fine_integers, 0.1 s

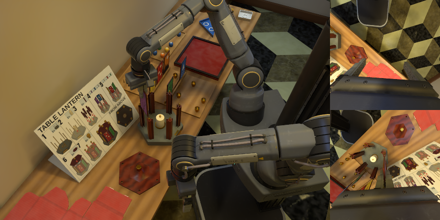R 489 -203 1094, 0 0 -100, 95 32 0, 3. L 435 222 1124, 0 0 -100, 0 100 0, 110. Base. Camera 556 573 1987, -12 -60 -79, -98 20 0
48896,-20283,109360,18362,25488,76,309,43494,22205,112367,2,-31394,4,11000,0,0,0

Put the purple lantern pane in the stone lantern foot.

48836,-20095,108693,18345,25464,-55,23,43490,22218,112366,0,-31405,4,11000,0,5,5
